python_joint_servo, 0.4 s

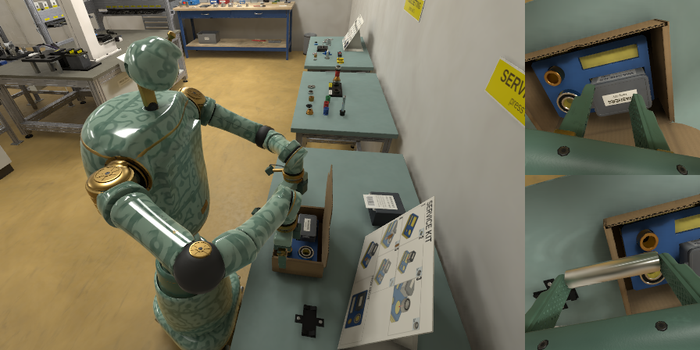R joints 95 37 -102 105 113 -88 95, 456 -141 137, 0 7 -100, 2 100 7, 100. L joints 65 13 -60 95 109 -137 90, 469 33 150, 5 -5 -100, 48 88 -2, 40. Torso joints 357. Base. Camera 503 -679 853, -15 77 -62, 99 17 -4
right.servo_j([1.664, 0.641, -1.788, 1.831, 1.974, -1.540, 1.666])
right.gripper.move(0.100)
left.servo_j([1.128, 0.229, -1.050, 1.653, 1.907, -2.393, 1.577])
left.gripper.move(0.040)
torso.move(0.357)
base.move(0.000, 0.000, 0.000)

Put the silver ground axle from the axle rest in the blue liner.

right.servo_j([1.670, 0.347, -1.784, 1.681, 1.999, -1.521, 1.799])
right.gripper.move(0.089)
left.servo_j([1.107, 0.462, -0.899, 1.784, 2.044, -2.432, 1.068])
